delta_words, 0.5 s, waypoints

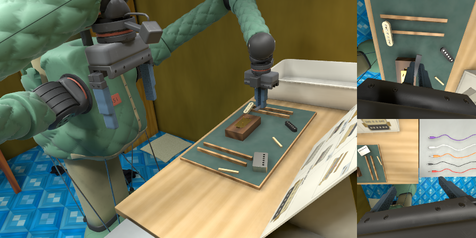R -110 186 447, 0 100 0, -47 0 -88, 110. L 247 423 893, 0 100 -1, 64 -1 -77, 12. Camera 515, -6 45 89, 99 13 0

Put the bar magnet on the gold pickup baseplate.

R right 1 tipaway 0 L left 72 down 10 near 35 ccw 10 close 12
